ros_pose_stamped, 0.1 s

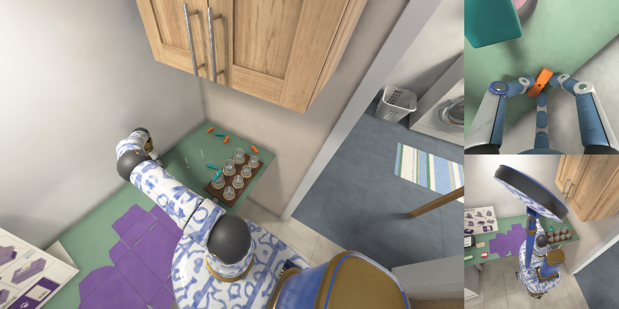R 693 -127 800, 14 1 -99, 97 19 14, 28, tips 0 -21 147, 19 11 147, -19 12 147. Base. Head -54 50. Camera -14 89 1593, 38 -52 -77, -81 -59 0
pose: {position: {x: 0.6928, y: -0.1268, z: 0.7999}, orientation: {x: 0.633, y: 0.771, z: 0.047, w: 0.053}}
gripper: {position: 0.0281}
thumb: {thumb_x: 0.0000, thumb_y: -0.0211, thumb_z: 0.1468}
index: {index_x: 0.0195, index_y: 0.0112, index_z: 0.1466}
middle: {middle_x: -0.0195, middle_y: 0.0116, middle_z: 0.1466}
base: {forward: 0.0000, left: 0.0000, turn_left: 0.000}
head: {pan: -0.942, tilt: 0.872}

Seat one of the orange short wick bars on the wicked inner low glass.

gripper: {position: 0.0218}
thumb: {thumb_x: 0.0000, thumb_y: -0.0201, thumb_z: 0.1468}
index: {index_x: 0.0180, index_y: 0.0103, index_z: 0.1466}
middle: {middle_x: -0.0163, middle_y: 0.0094, middle_z: 0.1465}
base: {forward: 0.0000, left: 0.0001, turn_left: 0.000}
